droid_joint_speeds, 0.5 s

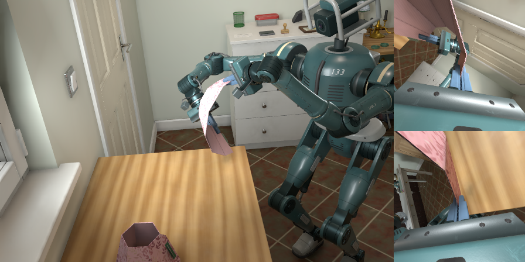R joints 90 54 -85 86 -53 74 -6, 511 -184 936, -1 68 -73, 55 -60 -57, 1. L joints 87 3 -34 61 -81 85 -114, 530 -86 1170, -7 -91 -42, 18 -42 89, 1. Torso joints 286. Base. Camera 1363 799 1667, -54 -69 -49, -76 65 -8

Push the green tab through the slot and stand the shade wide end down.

[-0.04, -0.03, 0.02, -0.12, 0.18, 0.09, 0.15, 1.00, -0.13, 0.07, -0.03, 0.31, -0.10, -0.16, -0.02, 1.00, 0.000, 0.000, 0.000, 0.000]
